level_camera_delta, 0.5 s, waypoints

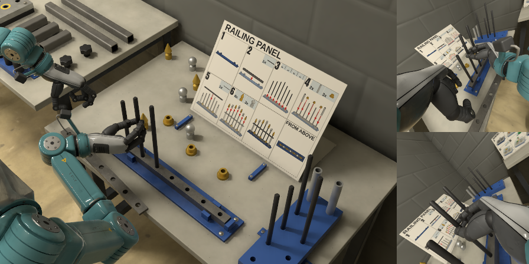R -163 949 929, 60 9 80, 80 4 -60, 6, tips 15 35 124, 24 56 126, 7 57 125. L -333 946 982, 6 97 -25, -98 0 -21, 23, tips 17 -20 106, 16 -74 108, 6 -43 74. Base. Camera 1117, 0 73 69, 100 0 0

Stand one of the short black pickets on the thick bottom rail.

R502514500500500500494t504523491i498488496m499490495 L499500500500500500501t500501500i500500501m500500500 B500500500
